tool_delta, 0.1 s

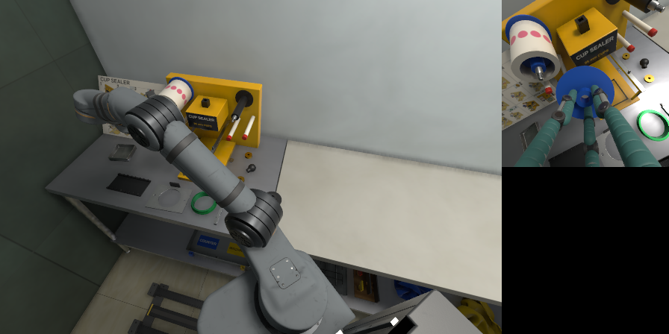R -312 533 668, 27 73 63, 96 -24 -14, 33. Base. Head -31 48. Camera 806, 0 75 66, 100 0 0

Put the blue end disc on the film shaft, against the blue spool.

R512490499495517495467 B500500500
